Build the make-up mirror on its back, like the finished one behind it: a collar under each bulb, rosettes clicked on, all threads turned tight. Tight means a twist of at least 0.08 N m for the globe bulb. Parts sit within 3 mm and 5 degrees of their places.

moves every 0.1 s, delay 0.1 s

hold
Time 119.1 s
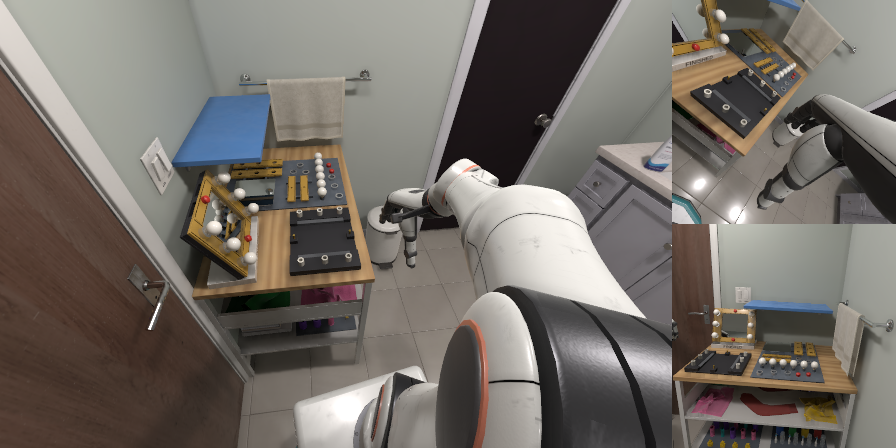C545 R544635371500600500474500596136t521485675i530648677m506649678r482650673l460647646e528533249 E485544

E495501
E486502
E480502
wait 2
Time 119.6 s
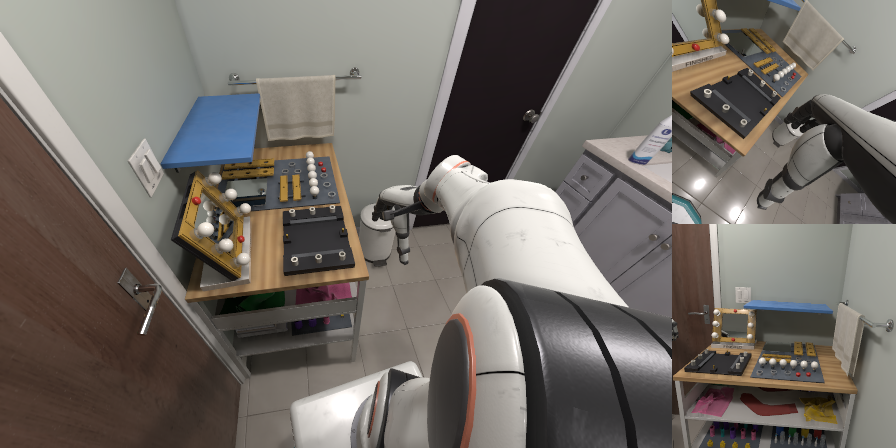C545 R538635373500600500469500595136t521485675i530648677m506649678r482650673l460647646e526533251 E482545

hold
hold
hold
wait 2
R502489511500501500500
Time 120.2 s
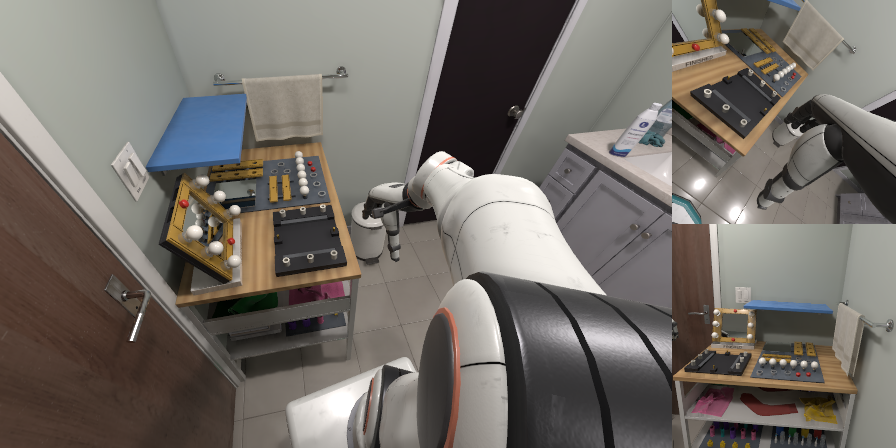C545 R533635374500600500466500594136t521485675i530648677m506649678r482650673l460647646e526533251 E480545

R505478523500503500500
R506469532499504501500
R507464537499505501500
R507461540500505500500
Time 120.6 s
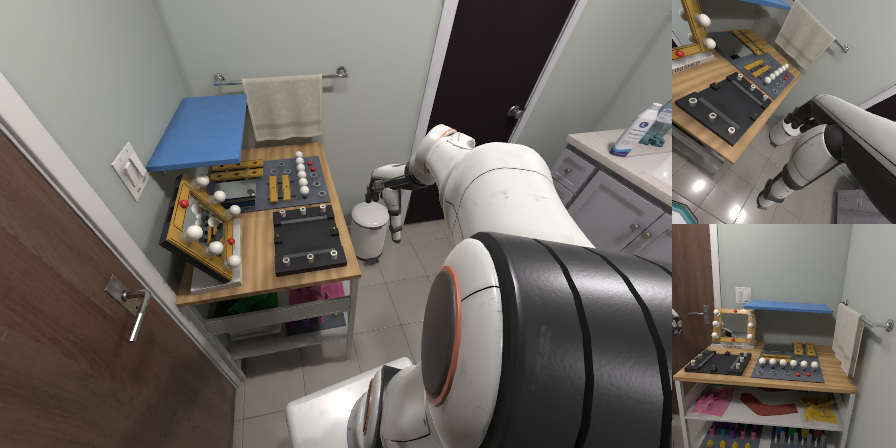C545 R536623387499600499472501596136t521484675i530648677m506649678r482650673l460647646e528532260 E480545

R506462539501505500500
R505462538501505500500
R505463537501506500500
R505464536501506499500
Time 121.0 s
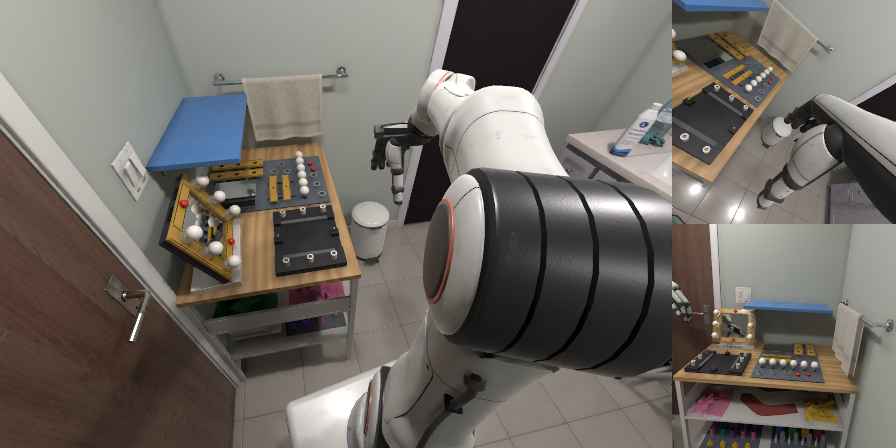C545 R538606404499600499480501598136t521484675i530648677m506649678r482650673l460647646e531532272 E480545

R504466534501505499500
R503470529501505500500
R503476524502505500500
R502483516502503499500
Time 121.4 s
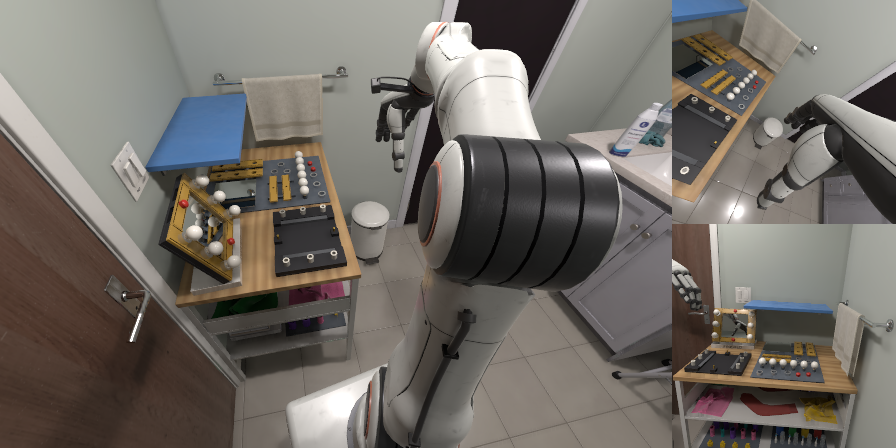C545 R540594416499600499487501599136t521484675i530648677m506649678r482650673l460647646e532533281 E480545

R501489509
R501494504501501500500
hold
hold
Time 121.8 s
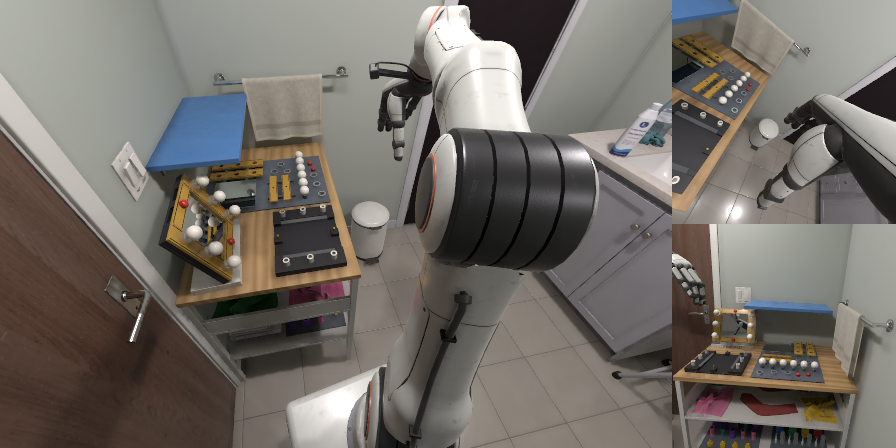C545 R540590420500600500490500599136t521484675i530649677m506649678r482650673l460647646e533534286 E480545

hold
hold
hold
R500499498
hold
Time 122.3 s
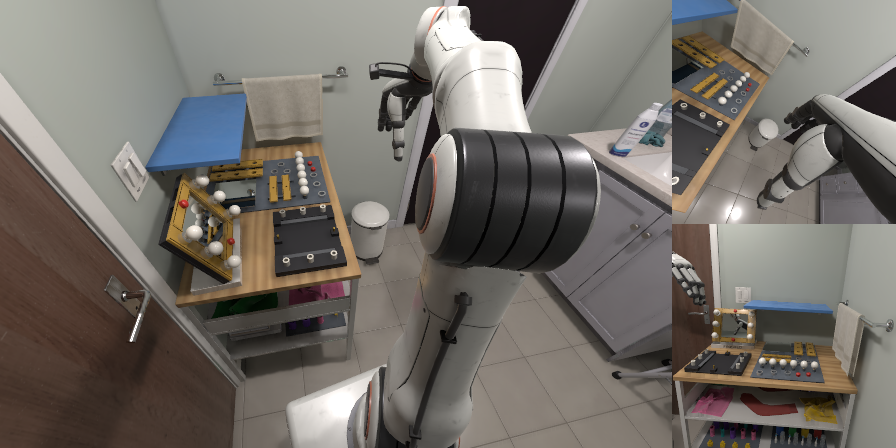C545 R540590420500600500490500599136t521484675i530649677m506649678r482650673l460647646e533534286 E480545

hold
hold
B500499501
B500495505
R500499499 B500488511
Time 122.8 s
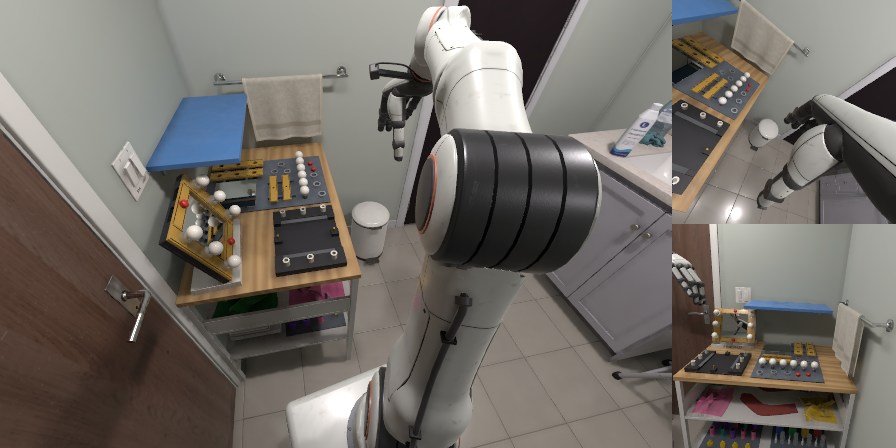C545 R540590420500600500490500599136t521484675i530649677m506649678r482650673l460647646e533534286 E480545

B500482518
B499476523
B499470528
B500465534
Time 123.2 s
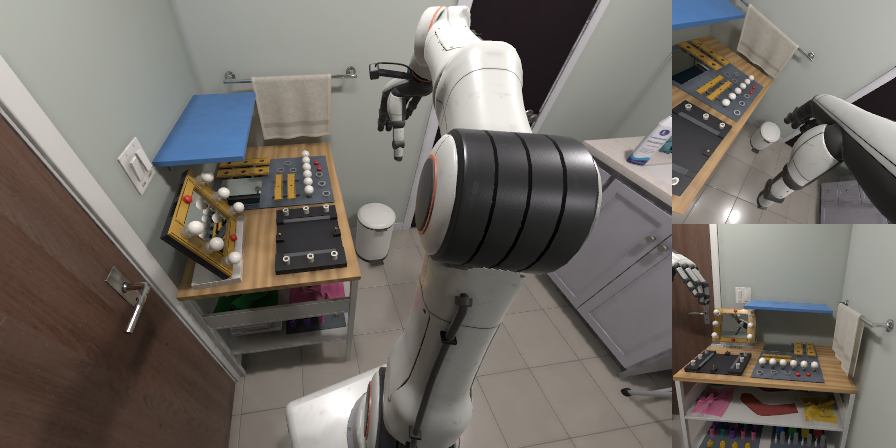C545 R540590420500600500490500599136t521484675i530649677m506649678r482650673l460647646e532534285 E480545

B500460539
B500455544
B501450548
B501446553
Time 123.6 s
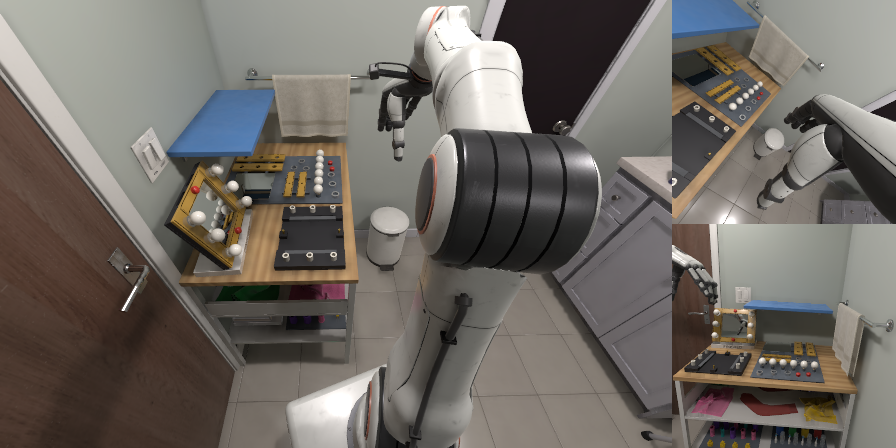C545 R540590420500600500490500599136t521484675i530648677m506649678r482650673l460647646e533534286 E480545

B501442557
B501439560
B502435563
B502433566
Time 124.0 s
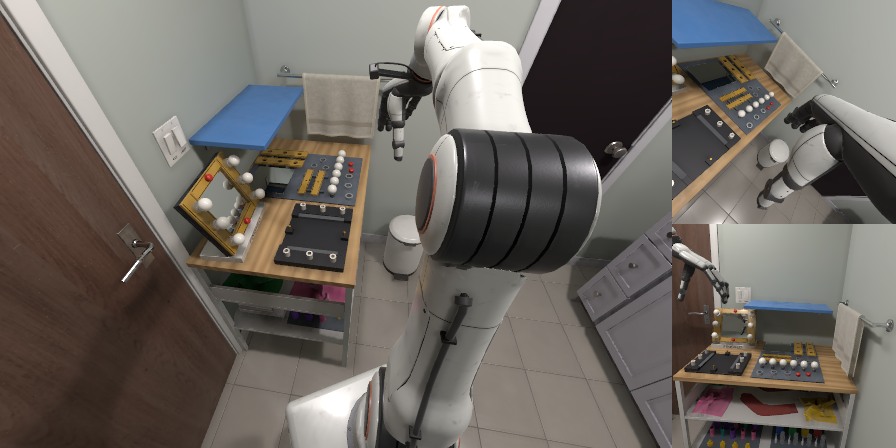C545 R540590420500600500490500599136t521484675i530649677m506649678r482650673l460647646e530534285 E480545

B502431568
B502430569
B502427571
B502427571
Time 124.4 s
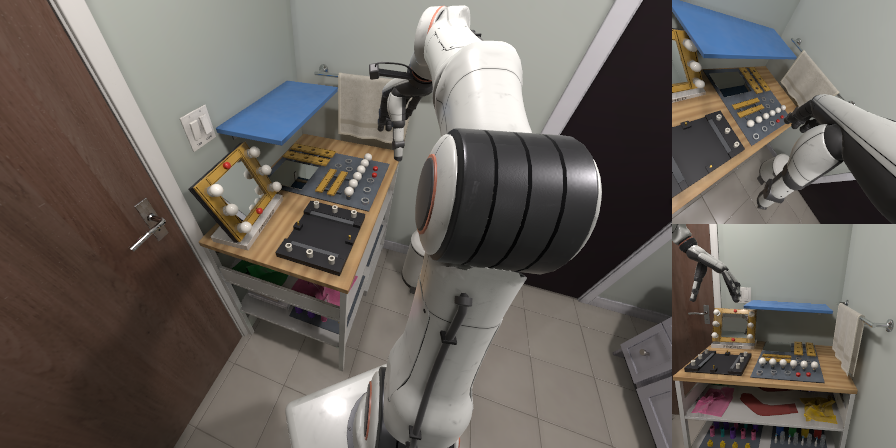C545 R540590420500600500490500599136t521484675i530649677m506649678r482650673l460647646e530534285 E480545

B502427571
B502428571
B502428571
B502430568
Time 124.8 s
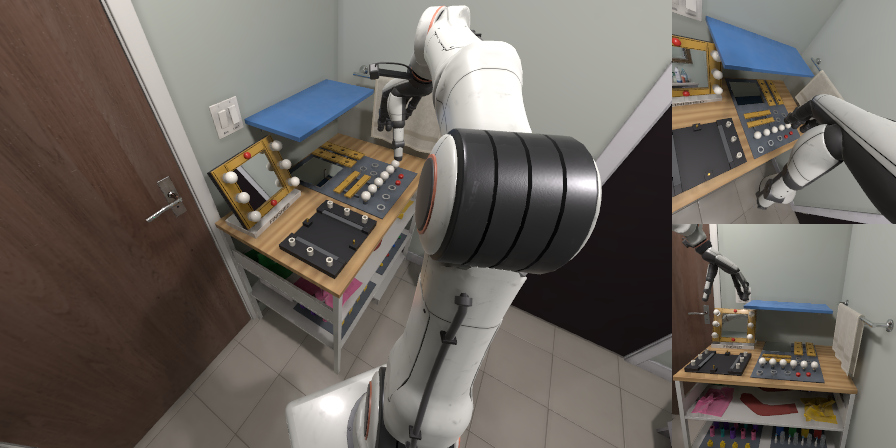C545 R540590420500600500490500599136t521484675i530649677m506649678r482650673l460647646e530534285 E480545

B502432566
B502434565
B501438561
B501440558
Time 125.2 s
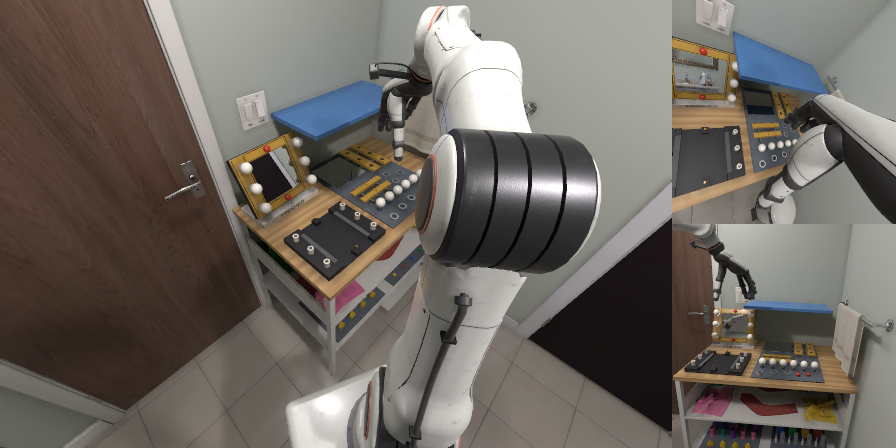C545 R540590420500600500490500599136t521484675i530649677m506649678r482650673l460647646e530534285 E480545

B501444555
B501449550
B500453546
B500457542
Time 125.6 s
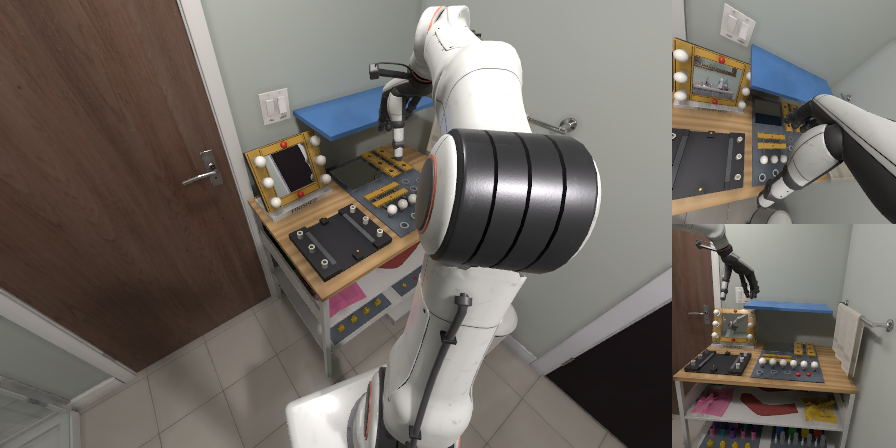C545 R540590420500600500490500599136t521484675i530649677m506649678r482650673l460647646e531534285 E480545

B500462537
B500468531
B500474525
B500480520
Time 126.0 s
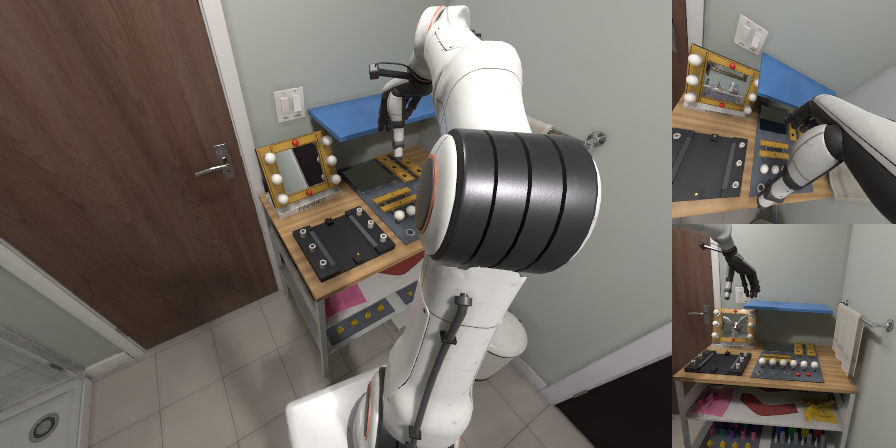C545 R540590420500600500490500599136t521484675i530649677m506649678r482650673l460647646e532534285 E480545

B500486514
B499491509
B500495503
B501491500
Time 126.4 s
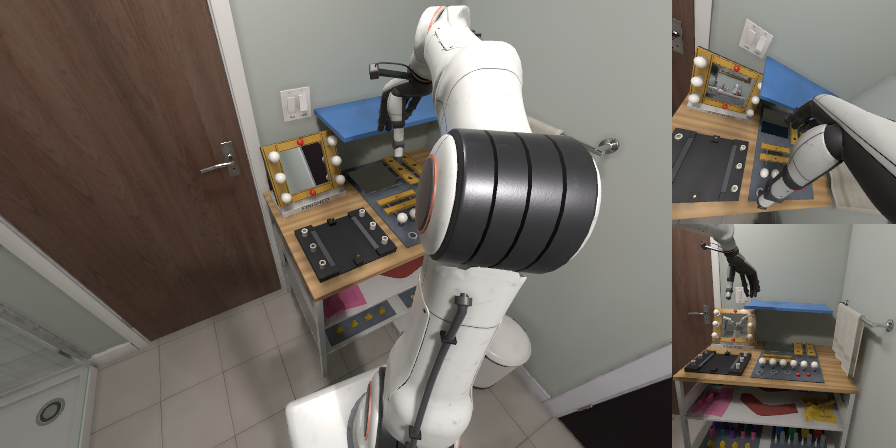C545 R540590420500600500490500599136t521484675i530648677m506649678r482650673l460647646e532534286 E480545

B502480499
B503466500
B504455500
B505447500
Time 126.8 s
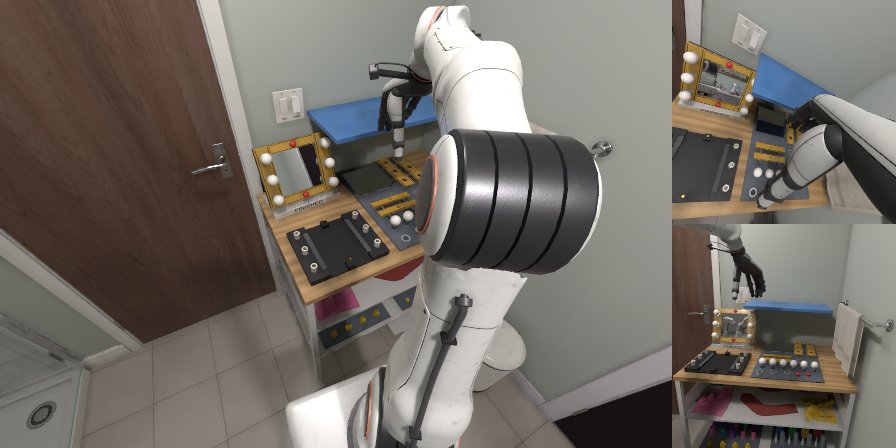C545 R540590420500600500490500599136t521484675i530649677m506649678r482650673l460647646e531534285 E480545

B505441500
B506438500
B506439499
B505442499
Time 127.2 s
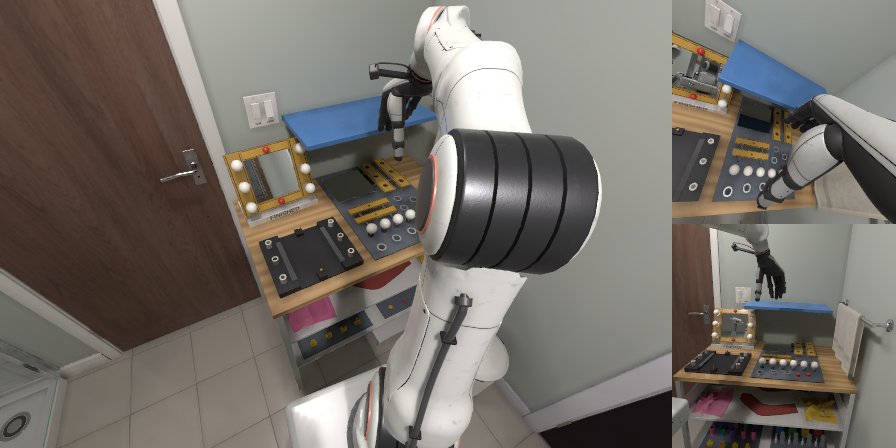C545 R540590420500600500490500599136t521484675i530649677m506649678r482650673l460647646e529534284 E480545

B505447500
B504457500
B503467500
B502479500
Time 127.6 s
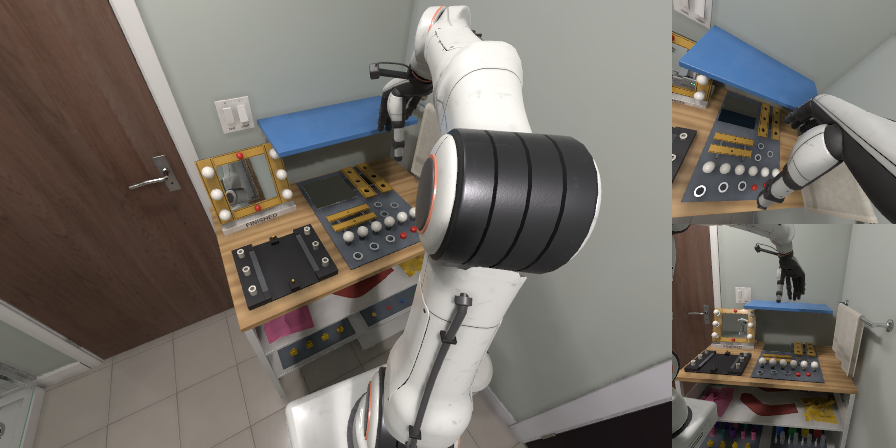C545 R540590420500600500490500599136t521484675i530649677m506649678r482650673l460647646e530534284 E480545

hold
hold
hold
hold
